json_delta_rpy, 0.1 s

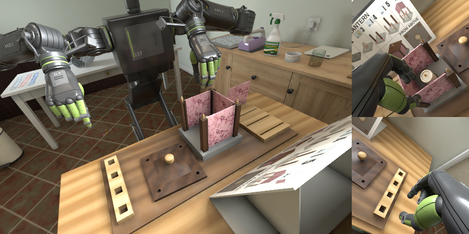R 452 -319 1027, 0 0 -100, 100 -1 0, 17, tips 15 24 125, 15 69 125, 6 43 74, -10 40 66, -22 39 60. L 482 38 1035, -2 -4 -100, -100 9 1, 29, tips 15 -25 124, 23 -69 125, 6 -69 125, -10 -40 66, -22 -39 59. Base. Camera 911 -247 1277, -75 31 -59, 46 88 -12

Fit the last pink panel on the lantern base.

{"left": {"position": {"x": 0.1, "y": 19.1, "z": 0.8}, "rotation": {"roll": 0.2, "pitch": -0.2, "yaw": 0.4}}}
